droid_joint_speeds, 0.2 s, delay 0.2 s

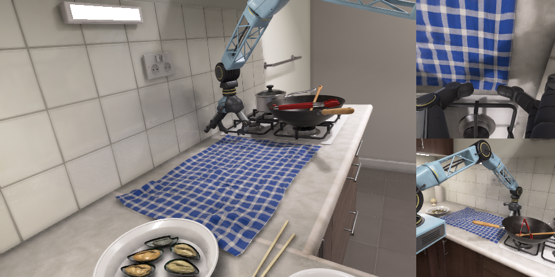R joints 8 61 -18 71 20 50 -27, 855 -263 28, 2 -1 -100, 100 -6 2, 45, tips 0 -35 158, 30 125 157, 0 32 160, -30 125 157. Torso joints 637. Camera 310 746 390, 53 -79 -31, -84 -52 -12

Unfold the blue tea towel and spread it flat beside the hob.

[0.02, 0.07, 0.02, -0.03, 0.00, -0.05, -0.01, 0.71, 0.000, 0.000, 0.000, 0.000, 0.000, 0.000, 0.000, 0.000, 0.000, 0.000, 0.000, 0.000, 0.000]
